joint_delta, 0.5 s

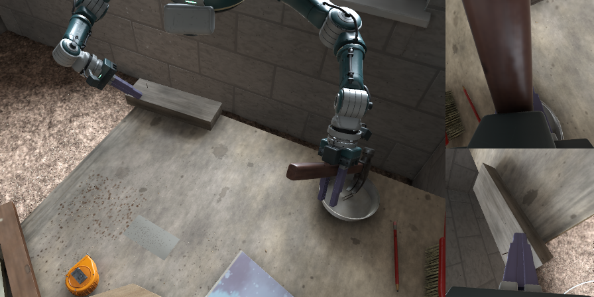R joints 42 33 -47 75 -85 94 -15, 293 -94 56, -38 60 -71, 53 -49 -69, 0. L joints 43 72 -48 59 82 -51 -42, 405 542 88, 48 13 -87, -32 -89 -32, 21. Torso joints 510. Camera 902 518 793, -56 -29 -77, -46 89 1

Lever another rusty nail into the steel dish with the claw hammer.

R496505494503482495500501 L378644559614782619364479
